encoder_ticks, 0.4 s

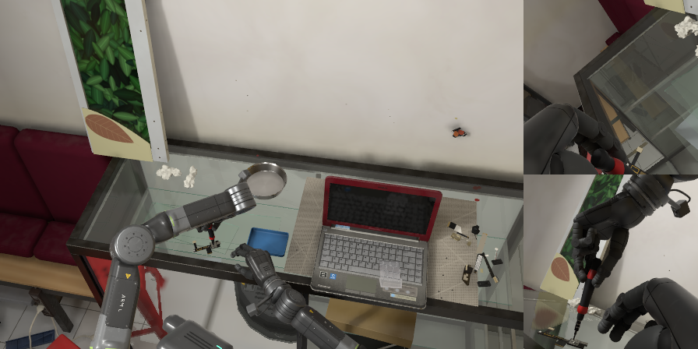R joints 47 32 -61 110 4 -22 71, 501 55 51, 39 72 -57, 62 26 74, 20, tips 15 29 125, 24 64 126, 6 64 125, -10 40 66, -21 39 60. L joints 116 7 -120 63 94 -106 131, 562 149 115, 4 5 -100, -7 -100 -5, 9, tips 15 -34 124, 24 -59 126, 6 -57 125, -10 -43 56, -22 -42 51. Torso joints 371. Camera -336 -265 1422, 64 18 -75, 21 -98 -5
2578,2413,1354,3298,2088,1800,2858,20,15,29,125,24,64,126,6,64,125,-10,40,66,-21,39,60,3364,2122,684,2764,3118,841,3542,9,15,-34,124,24,-59,126,6,-57,125,-10,-43,56,-22,-42,51,371

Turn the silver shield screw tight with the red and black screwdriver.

2578,2412,1354,3298,2088,1800,2858,20,15,29,125,24,64,126,7,64,125,-10,40,67,-21,39,60,3360,2120,683,2755,3115,843,3537,0,20,-55,117,21,-43,120,6,-52,123,-10,-43,56,-21,-42,51,371
